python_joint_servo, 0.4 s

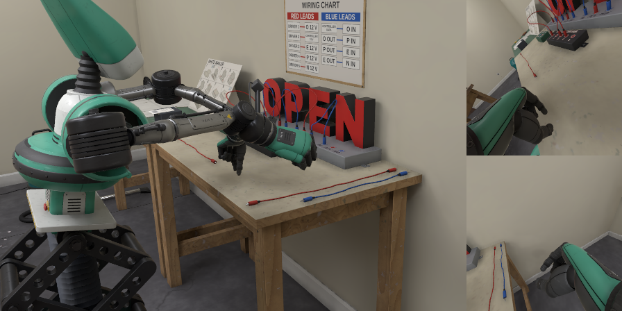R joints 66 114 -52 135 65 -38 107, 488 -362 202, 51 49 -71, 69 -72 0, 6, tips 15 32 125, 16 61 125, 6 43 74, -10 40 66, -22 40 59. L joints 107 6 -103 83 81 -115 155, 502 28 54, 0 4 -100, -15 -99 -4, 11, tips 15 -29 125, 15 -65 125, 6 -44 74, -10 -40 66, -22 -39 59. Torso joints 178. Base. Camera -137 -1293 578, 41 86 -31, 89 -45 -6
right.servo_j([1.151, 1.998, -0.903, 2.354, 1.132, -0.662, 1.873])
right.gripper.move(0.006)
right.move_thumb(0.015, 0.032, 0.125)
right.move_index(0.016, 0.061, 0.125)
right.move_middle(0.006, 0.043, 0.074)
right.move_ring(-0.010, 0.040, 0.066)
right.move_little(-0.022, 0.040, 0.059)
left.servo_j([1.868, 0.110, -1.795, 1.451, 1.413, -2.001, 2.700])
left.gripper.move(0.011)
left.move_thumb(0.015, -0.029, 0.125)
left.move_index(0.015, -0.065, 0.125)
left.move_middle(0.006, -0.044, 0.074)
left.move_ring(-0.010, -0.040, 0.066)
left.move_little(-0.022, -0.039, 0.059)
torso.move(0.178)
base.move(0.000, 0.000, 0.000)

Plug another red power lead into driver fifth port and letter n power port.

right.servo_j([1.151, 1.995, -0.900, 2.356, 1.129, -0.667, 1.876])
right.move_thumb(0.015, 0.032, 0.124)
right.move_index(0.015, 0.062, 0.125)
right.move_middle(0.006, 0.043, 0.075)
right.move_ring(-0.010, 0.040, 0.065)
left.servo_j([1.868, 0.113, -1.795, 1.454, 1.413, -1.999, 2.699])
left.move_middle(0.006, -0.043, 0.073)
base.move(-0.017, -0.077, 0.000)
